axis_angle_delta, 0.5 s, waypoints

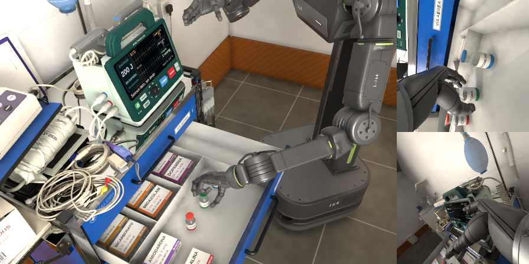R 461 -27 412, 37 89 -25, 93 -37 4, 81, tips 13 -10 103, 18 89 104, 3 90 105, -11 90 102, -24 88 86. L 583 319 36, 53 19 -82, -56 81 -18, 46, tips 13 -11 104, 20 -69 106, 5 -69 105, -8 -34 56, -18 -33 50. Camera 714 892 866, -16 -70 -69, -96 28 -7

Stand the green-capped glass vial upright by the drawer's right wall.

right position: 0.0 0.0 0.0; rotation: 0.54 -0.72 -0.44 0.1
left position: 0.0 -0.1 0.0; gripper: 2.7; thumb: 0.0 -1.2 0.0; index: 0.0 1.1 0.0; middle: 0.0 1.1 0.0; ring: 0.0 0.1 0.0; little: 0.0 0.0 0.0
